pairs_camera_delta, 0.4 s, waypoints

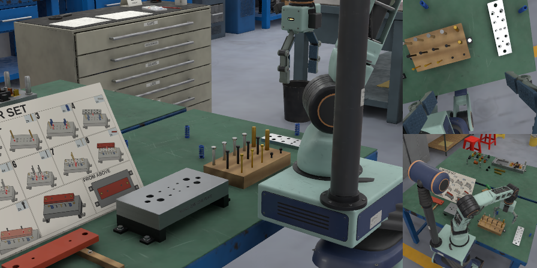R 253 -152 1739, 1 95 31, 63 -25 73, 127. Base. Camera 1484, -1 -95 -32

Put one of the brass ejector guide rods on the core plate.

position x=-43 y=+42 z=+44 rotation rx=+0.2 ry=+0.1 rz=-0.1 grip=-60 | base forward=+0 left=+0 turn_left=+0.0
